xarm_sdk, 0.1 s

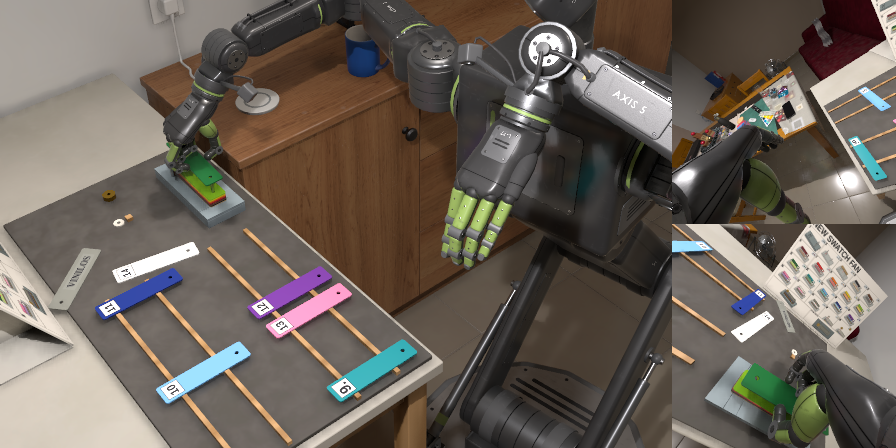R 292 -581 921, -3 -1 -100, 98 -21 -3, 19, tips 17 23 107, 17 69 108, 6 45 63, -10 42 56, -22 42 50. L 365 92 1192, 0 0 -100, -100 0 0, 96, tips 15 12 123, 21 -106 124, 4 -106 125, -13 -107 122, -28 -104 102. Base. Camera 1088 570 1945, -53 -54 -65, -67 74 -6
right.set_servo_cartesian([291.5, -581.3, 921.3, -178.2, 1.0, 78.0])
right.set_gripper_position(169)
right.move_thumb(17.1, 22.6, 107.1)
right.move_index(17.2, 68.8, 108.0)
right.move_middle(6.4, 44.6, 62.9)
right.move_ring(-10.1, 42.3, 55.9)
right.move_little(-22.0, 41.6, 50.5)
left.set_servo_cartesian([364.6, 92.0, 1191.6, 179.9, 0.1, -89.9])
left.set_gripper_position(850)
left.move_thumb(15.0, 12.0, 123.1)
left.move_index(21.1, -105.7, 124.2)
left.move_middle(4.0, -106.2, 125.3)
left.move_ring(-12.5, -106.9, 121.5)
left.move_little(-28.1, -104.4, 102.2)
base.move(0.0, 0.0, 0.0)

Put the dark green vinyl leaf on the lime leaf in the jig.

right.set_servo_cartesian([291.4, -580.1, 914.2, -178.2, 1.1, 78.0])
right.set_gripper_position(34)
right.move_thumb(17.0, 28.0, 104.7)
right.move_index(18.4, 60.9, 104.9)
right.move_middle(6.4, 44.6, 62.8)
right.move_ring(-10.6, 41.8, 56.5)
right.move_little(-21.6, 41.7, 50.4)
left.set_servo_cartesian([364.5, 91.9, 1191.6, 179.9, 0.0, -89.9])
